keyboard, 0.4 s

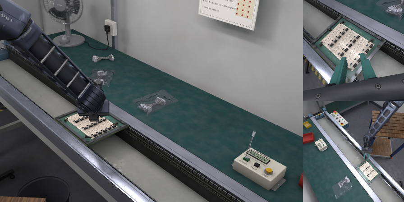R -195 738 1142, -5 72 69, 100 -1 8, 30. Camera 853, 1 51 86, 100 -3 0

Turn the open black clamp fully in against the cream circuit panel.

> d12 f25 w12 k4 q13 l2
